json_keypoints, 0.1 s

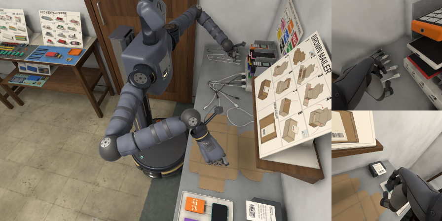R 499 -399 1048, 24 24 -94, 71 -71 0, 13, tips 17 28 106, 17 67 108, 6 43 74, -10 40 66, -22 39 60. L 462 555 831, 33 2 -94, 6 -100 0, 10, tips 18 -29 107, 18 -65 108, 7 -44 74, -10 -40 66, -22 -39 59. Base. Camera 471 -806 1804, -27 58 -77, 93 35 -6
{"right": {"points": [470.3, -427.8, 1160.6, 487.8, -387.2, 1047.9, 510.9, -410.2, 1047.9], "thumb": [17.1, 27.5, 106.1], "index": [17.3, 66.9, 108.0], "middle": [6.4, 43.4, 73.9], "ring": [-10.3, 39.9, 66.1], "little": [-21.7, 38.6, 59.9]}, "left": {"points": [422.3, 553.3, 944.7, 462.9, 540.0, 831.5, 461.1, 570.3, 831.4], "thumb": [17.8, -29.0, 106.9], "index": [17.7, -65.0, 108.1], "middle": [6.6, -43.7, 73.8], "ring": [-9.7, -40.3, 65.9], "little": [-21.6, -39.1, 59.4]}, "base": [0.0, 0.0, 0.000]}

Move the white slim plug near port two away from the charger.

{"right": {"points": [470.4, -427.8, 1160.6, 487.8, -387.0, 1047.8, 511.1, -410.3, 1047.8], "thumb": [17.2, 27.0, 105.8], "index": [17.3, 67.6, 107.2], "middle": [6.4, 43.5, 74.1], "ring": [-10.4, 39.9, 66.0], "little": [-21.4, 38.6, 60.0]}, "left": {"points": [428.6, 566.6, 929.1, 468.4, 554.4, 815.5, 466.4, 585.1, 815.7], "thumb": [17.4, -28.6, 106.8], "index": [17.4, -65.4, 107.9], "middle": [5.8, -43.4, 73.3], "ring": [-9.7, -40.4, 65.5], "little": [-20.9, -38.8, 58.7]}}
